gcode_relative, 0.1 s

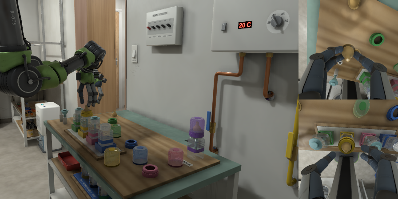R 398 -6 185, -1 -1 -100, 15 -99 1, 61, tips 0 -40 145, 12 39 147, -12 38 146. L 563 274 131, 1 0 -100, 25 -97 0, 22, tips 0 20 145, 12 -20 146, -12 -18 147. Base. Camera 11 -1039 400, 57 80 -18, 81 -58 2

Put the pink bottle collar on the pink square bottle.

T1 G91 G1 X2.4 Y-22.3 Z0.9 A0.0 B0.0 C-2.5 S62.1
T2 G91 G1 X-8.9 Y-21.2 Z7.3 A0.0 B0.0 C0.0 S7.1
